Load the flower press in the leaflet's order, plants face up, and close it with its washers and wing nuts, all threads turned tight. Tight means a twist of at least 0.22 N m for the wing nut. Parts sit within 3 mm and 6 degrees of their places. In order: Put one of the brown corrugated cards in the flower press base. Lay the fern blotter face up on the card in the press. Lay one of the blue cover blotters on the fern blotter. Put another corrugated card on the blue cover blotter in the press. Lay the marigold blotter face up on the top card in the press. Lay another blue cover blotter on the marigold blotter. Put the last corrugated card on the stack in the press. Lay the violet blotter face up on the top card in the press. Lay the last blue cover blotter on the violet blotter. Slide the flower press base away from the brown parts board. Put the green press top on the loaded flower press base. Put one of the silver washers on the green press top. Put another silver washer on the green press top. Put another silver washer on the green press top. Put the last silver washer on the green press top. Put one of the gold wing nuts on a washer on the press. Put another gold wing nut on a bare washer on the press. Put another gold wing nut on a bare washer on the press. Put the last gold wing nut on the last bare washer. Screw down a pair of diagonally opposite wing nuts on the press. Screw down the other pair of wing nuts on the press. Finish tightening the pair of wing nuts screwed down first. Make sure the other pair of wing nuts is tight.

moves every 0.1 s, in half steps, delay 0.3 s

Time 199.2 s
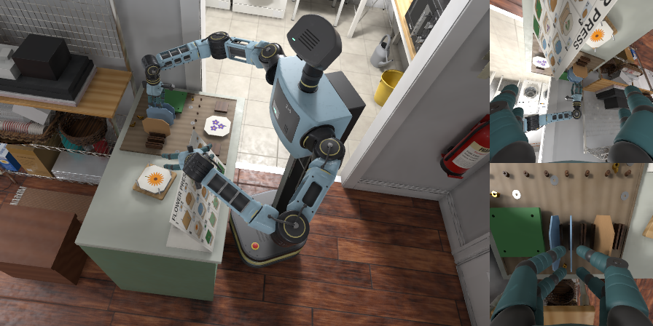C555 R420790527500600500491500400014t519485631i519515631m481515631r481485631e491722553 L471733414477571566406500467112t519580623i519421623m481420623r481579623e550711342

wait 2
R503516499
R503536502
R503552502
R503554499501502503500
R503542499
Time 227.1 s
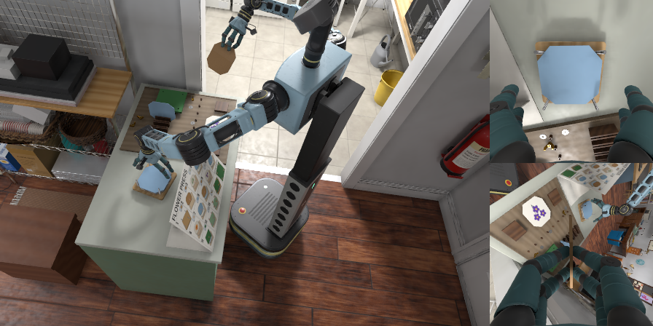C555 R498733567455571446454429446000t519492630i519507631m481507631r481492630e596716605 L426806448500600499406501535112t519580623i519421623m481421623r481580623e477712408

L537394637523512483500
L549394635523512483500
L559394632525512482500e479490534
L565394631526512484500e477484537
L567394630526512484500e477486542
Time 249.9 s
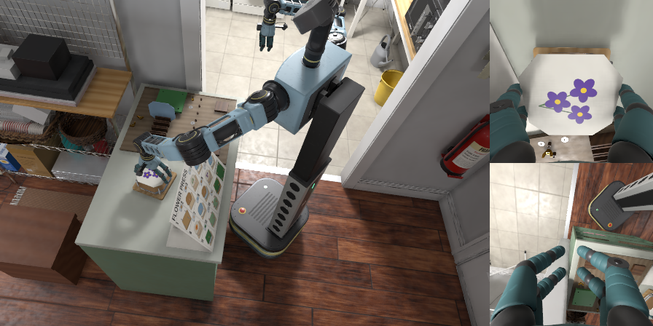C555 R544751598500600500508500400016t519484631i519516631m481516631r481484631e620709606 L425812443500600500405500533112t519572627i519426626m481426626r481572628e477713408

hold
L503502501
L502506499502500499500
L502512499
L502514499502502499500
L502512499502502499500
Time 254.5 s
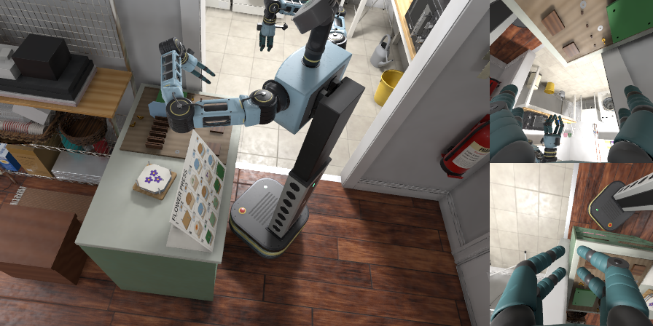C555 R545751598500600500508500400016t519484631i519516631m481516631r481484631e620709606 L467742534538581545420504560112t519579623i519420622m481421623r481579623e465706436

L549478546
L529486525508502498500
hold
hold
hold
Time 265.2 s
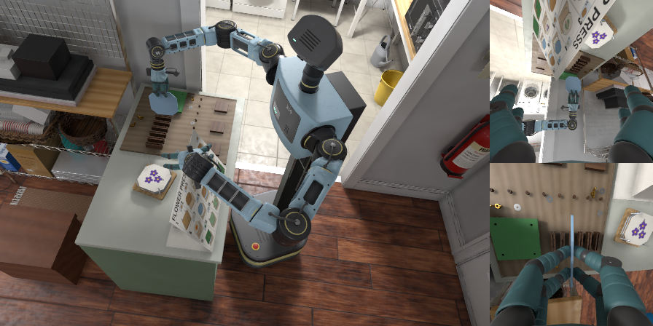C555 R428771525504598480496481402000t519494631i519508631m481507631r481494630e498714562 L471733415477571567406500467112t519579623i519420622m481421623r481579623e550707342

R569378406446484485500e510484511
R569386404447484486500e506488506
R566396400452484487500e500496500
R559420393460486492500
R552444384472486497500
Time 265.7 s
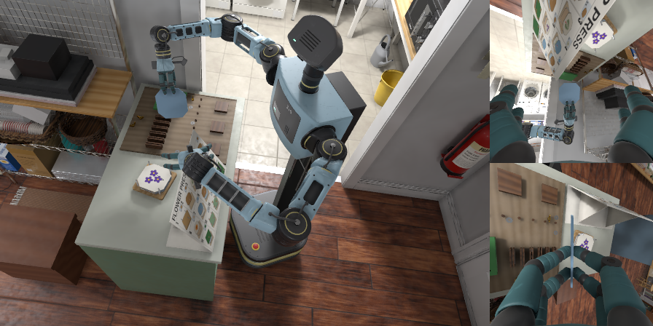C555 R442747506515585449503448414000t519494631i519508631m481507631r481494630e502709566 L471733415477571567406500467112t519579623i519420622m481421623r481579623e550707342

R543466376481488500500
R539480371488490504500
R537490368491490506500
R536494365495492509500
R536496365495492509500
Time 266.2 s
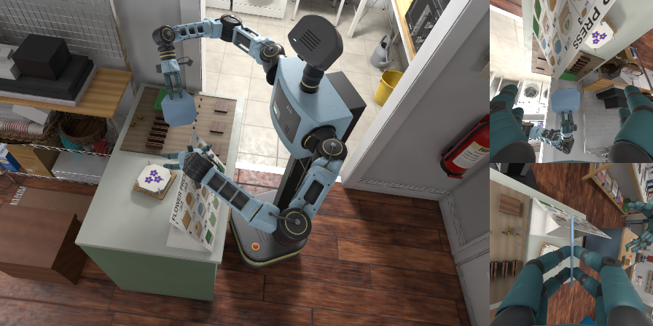C555 R452734484524572435508432427000t519494631i519508631m481507631r481494630e501709565 L471733415477571566406500467112t519579623i519420622m481421623r481579623e550707342

R536496365495492509500
R535496367495492509500
R537496368495492509500
R534496373495492509500
R532496383495492509500
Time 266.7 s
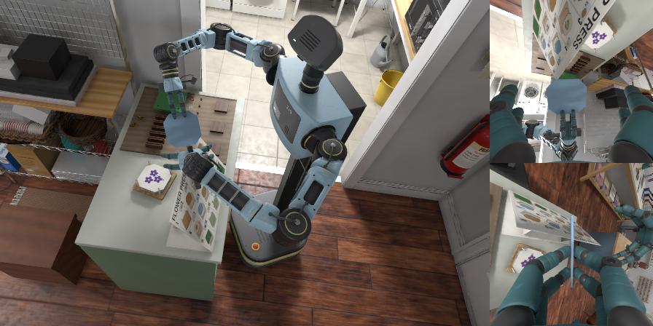C555 R458733458524571434516430430000t519495631i519508631m481507631r481494630e491712555 L471733414477571566406500467112t519579623i519420622m481421623r481579623e550707342

R526498408
R520498433497496505500
R514498462
hold
R504498493
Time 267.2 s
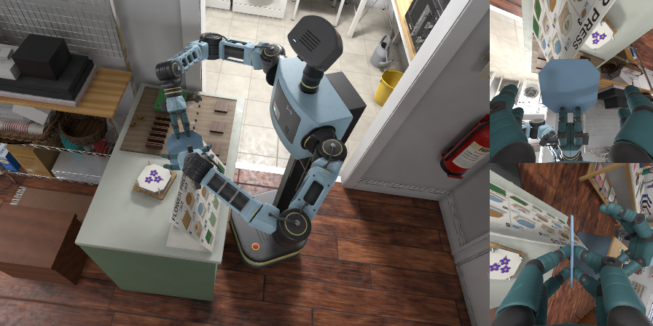C555 R463733437524571434522430433000t519495631i519508631m481507631r481494630e483714540 L471733414477571566406500467112t519579623i519420622m481421623r481579623e550707342

hold
hold
hold
Ri500479488r500517491
hold
R502500504
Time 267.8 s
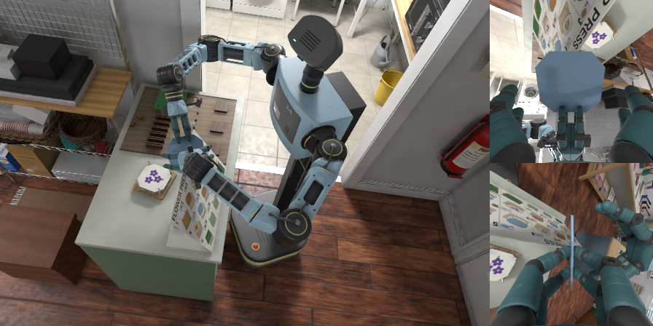C555 R465733432524571433524429433000t519495631i519508631m481507631r481494630e481714537 L471733414477571567406500467112t519579623i519420622m481421623r481579623e550707342

hold
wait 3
L500508507
L497520517503502499500
L493536531
L490546539506502499500
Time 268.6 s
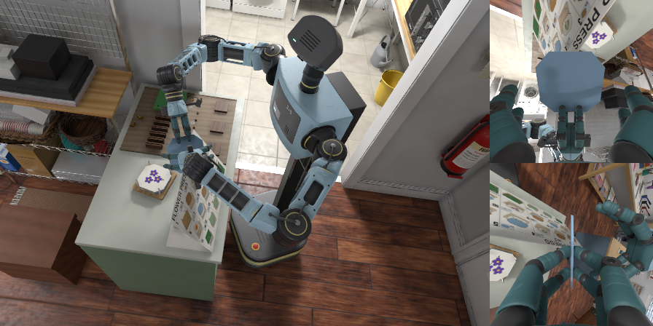C555 R464733432524571433524429433000t519494631i519508631m481507631r481494630e481714537 L471733414477571567406500467112t519579623i519420622m481421623r481579623e550707342

L490548543
L490542539
L494530529
L498516518
L501508510499500502500
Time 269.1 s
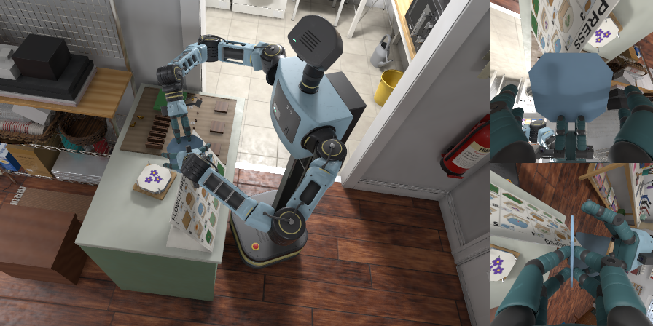C555 R464733432524571433524429433000t519494631i519508631m481507631r481494630e481714537 L469740420478570568405501468112t519579623i519420622m481421623r481579623e547710344

hold
hold
Lt500493504i500506504m500506504r500495503
Lt500489507i500512507m500511507r500489507
Lt500492505i500511507
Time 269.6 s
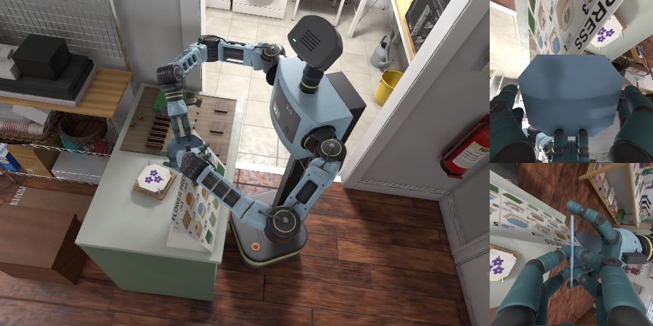C555 R464733432524571433524429433000t519494631i519508631m481507631r481494630e481714537 L468744424478569569405501468112t519579623i519420622m481421623r481579623e545712345

Lt500499500i500503501m500503501r500498501
Lt500497500i500506502m500506502r500496501
Lt500497501r500496501
hold
Li500505502
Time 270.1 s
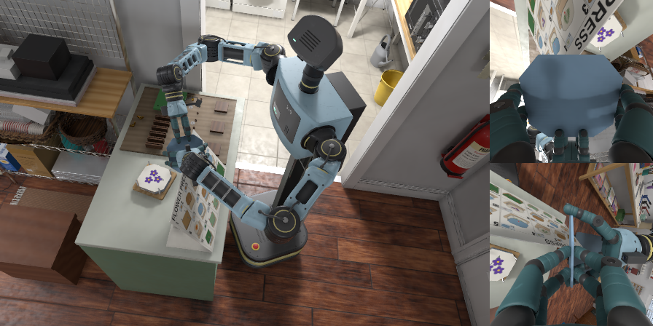C555 R464733432524571433524429433000t519494631i519508631m481507631r481494630e481714537 L468744424478569569405501468112t519573627i519426627m481426627r481574627e545712345

hold
Li500504502
Lm500505502
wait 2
Rt500507497i500489495m500489495r500508496
Rt500499500i500499500m500501500r500501500
Rt500498500i500502500m500502500r500498500
Rt500496500i500504500m500504500r500496500
Rt500491500i500508500m500508500r500492500
Rt500491500i500508500r500491500
Rt500495500i500504500m500505500r500495500
hold
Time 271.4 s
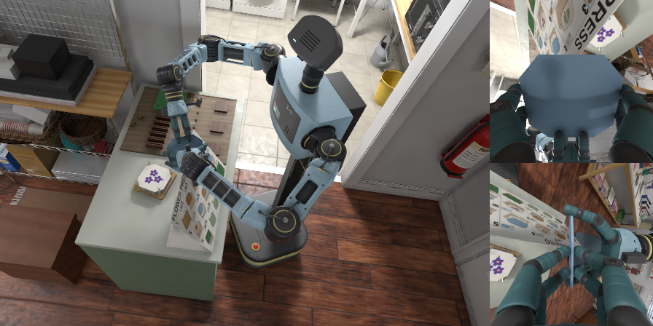C555 R464733432524571433524429433004t519491631i519511631m481510631r481490631e481714537 L468744424478569568405501468112t519573627i519426626m481427626r481573626e545712345

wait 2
R500494507
R498484515
R493472534502498501500
R488466554504494505500 L503498499
R485478582512486512500 L508500491495500497500
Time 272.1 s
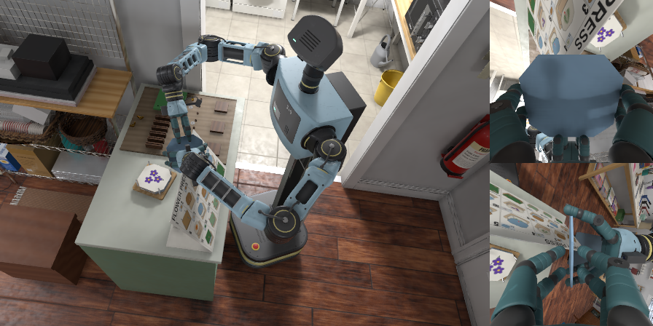C555 R464733433524571433524429433016t519484631i519516631m481516631r481484631e481714537 L468744424478569568405501468112t519573627i519426626m481427626r481573626e545712345

R485504608522474521500 L516504474487498494500
R489530629532462529500 L529510450474494489500
R490550642539454536500 L542514420459490482500
R490560649541450540500 L552518396449488476500
R491564652543448541500 L560520380441486473500
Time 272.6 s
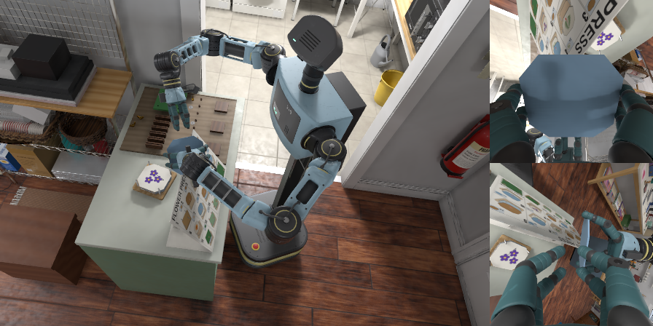C555 R461730447524577440534436431016t519484631i519516631m481516631r481484631e483711542 L469745421479572566405501468112t519573627i519426626m481427626r481573626e546711345

R490564654545448542500 L560518372438486471500
R492566655546448540500 L555514372438486471500
R500562627545448537500 L549508378439486474500
R512552576546450533500 L542502390444486477500
R520538524540458527500 L533498408452488482500e502470501
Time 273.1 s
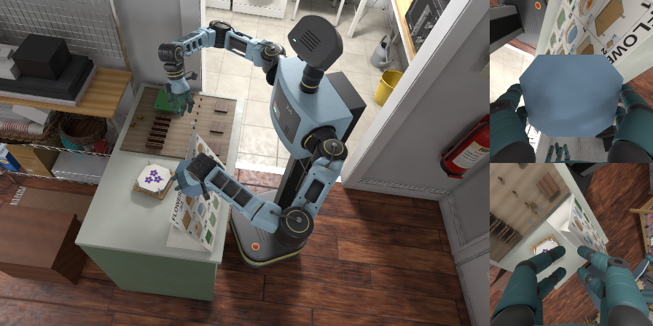C555 R459742476515594470570468436016t519484631i519516631m481516631r481484631e490709554 L479749400487593536409503459112t519573627i519426626m481427626r481573626e551704341

R521524489529468518500 L525498429466492486500
R517512480520480510500 L518498452477494491500
hold
L506498490
hold
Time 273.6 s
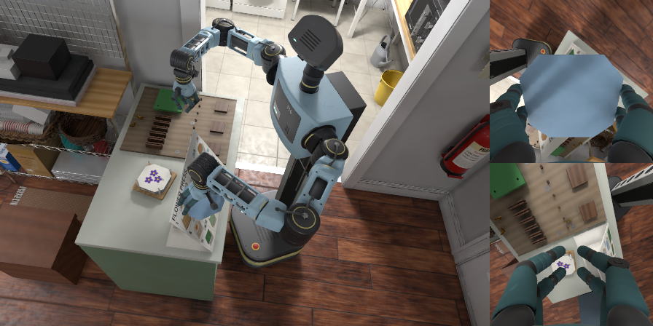C555 R460751488501600497589498455016t519484631i519516631m481516631r481484631e493709558 L486750380498600504413501451112t519573627i519426626m481427626r481573626e554698340

hold
Lt500496501i500503501m500504502r500495502
hold
B500500498
Li500505502m500505502 B500499492
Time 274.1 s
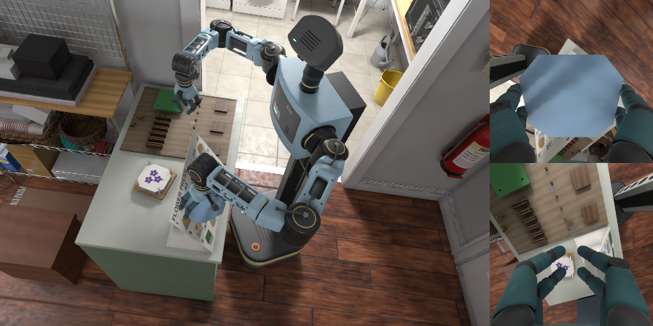C555 R461751487500600500590500457016t519484631i519516631m481516631r481484631e491709556 L487750378500600500413500450112t519573627i519426626m481427626r481573626e554697340

B500498482
B500496472
B500495464
B500494456
B500493447
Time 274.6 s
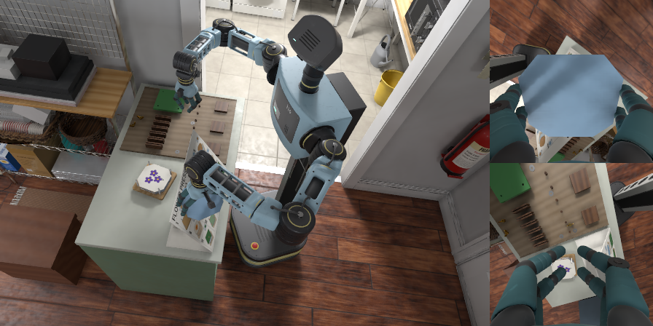C555 R462751490500600501589500455016t519484631i519516631m481516631r481484631e494709558 L485750380500600501412500452112t519572626i519426626m481426626r481573626e550697341

B499492440
B499491434
B499490429
B500490425
B499490422
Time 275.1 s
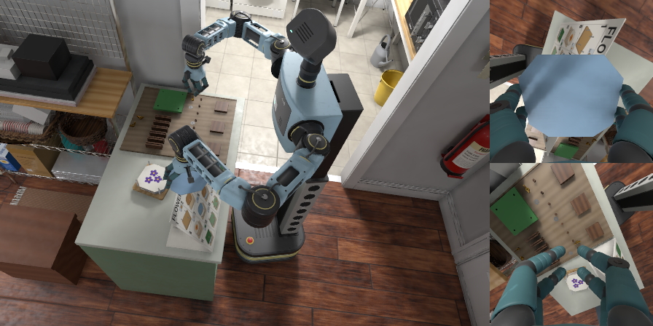C555 R468751517500600501578500438016t519484631i519516631m481516631r481484631e511709576 L469750405500600500404500471112t519572626i519426626m481426626r481573626e529697352

B499489419
B499489418
B499489419
B499489420
B500490422
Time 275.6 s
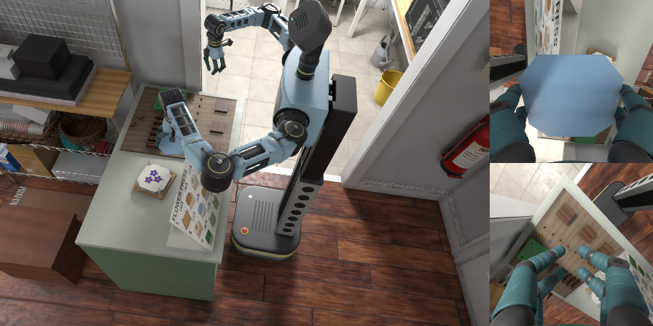C555 R485751550500600500560500420016t519484631i519516631m481516631r481484631e545709596 L457750441500600500400500497112t519572626i519426626m481426626r481573626e498697377

B500491426
B499491431
B499491437
B499492443
B500493450
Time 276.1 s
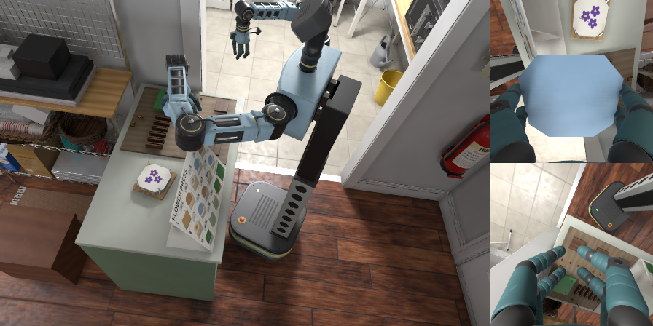C555 R517751582500600500531500405016t519484631i519516631m481516631r481484631e584709606 L455750488500600500404500529112t519572626i519426626m481426626r481573626e475697410

B500495458
B500496467
B500497476
B500498485
hold
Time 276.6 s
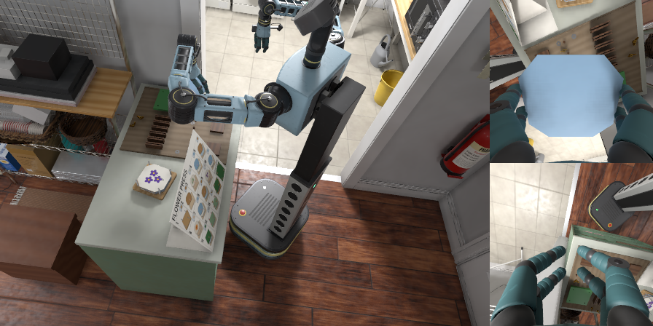C555 R540751596500600500512500401016t519484631i519516631m481516631r481484631e613709607 L462750516500600500412500547112t519572626i519426626m481426626r481573626e466697437

hold
hold
hold
hold
hold
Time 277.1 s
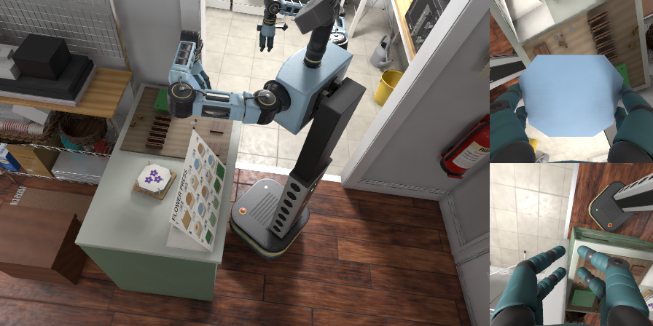C555 R545751597500600500509500400016t519484631i519516631m481516631r481484631e619709606 L464750520500600500413500550112t519572626i519426626m481426626r481573626e465697443

L476500490500498500500t500496502r500497501
L449504477
L425522454500496500500
L417542429500494500500
L419564407501492502500
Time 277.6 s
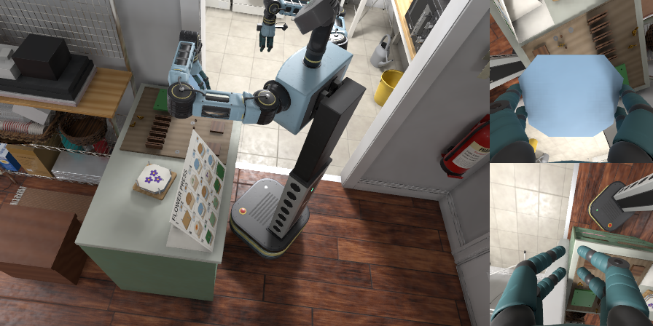C555 R545751597500600500509500400016t519484631i519516631m481516631r481484631e619709606 L462750520500600500413500549112t519572626i519426626m481426626r481573626e465697443

L427578394501492502500
L434586385499492503500
L440590383498492501500
L441592384498492501500
L441592384498492501500
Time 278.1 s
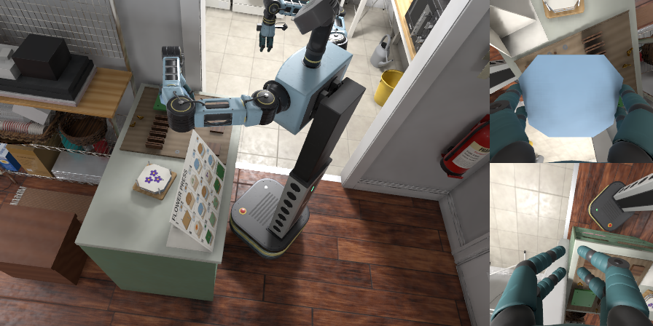C555 R544751597500600500509500400016t519484631i519516631m481516631r481484631e619709606 L446760505501600501411500546112t519572627i519426626m481426626r481573626e466701432

L442592383499492503500
L445590384501492502500
L450588386499492503500
L459586390499492503500
L471586395499494503500
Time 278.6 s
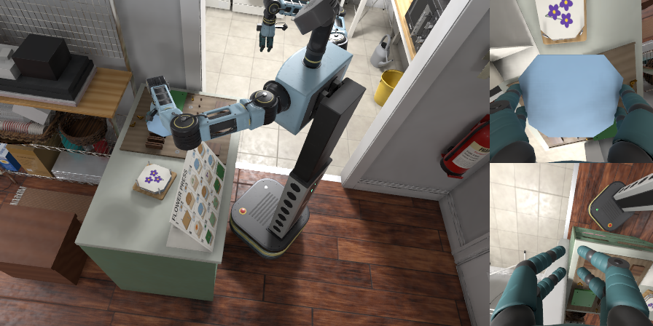C555 R544751597500600500509500400016t519484631i519516631m481516631r481484631e619709606 L434779482501600500409501541112t519572627i519426626m481426626r481573626e471706418

L483584400499494503500
L490584401498494501500
L492582404501494502500
L493578411501494502500
L495570419501494502500
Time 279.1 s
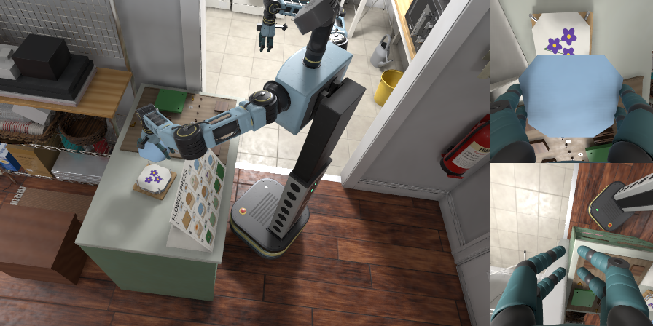C555 R544751597500600500509500400016t519484631i519516631m481516631r481484631e619709606 L427796462500600500407500537112t519572627i519426626m481426626r481573626e475709411

L497554436
L498538454
L499520473498498501500
hold
L503502496
